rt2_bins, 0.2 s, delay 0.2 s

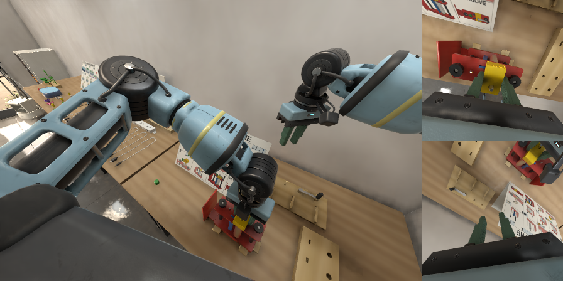R 529 -101 328, 1 1 -100, -51 86 1, 28. L 333 -14 161, 0 -1 -100, -30 -95 1, 37. Base. Camera 136 27 616, 72 24 -65, 31 -95 0

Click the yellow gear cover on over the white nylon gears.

0 128 128 128 128 128 128 189 128 128 128 128 128 128 193 128 128 128
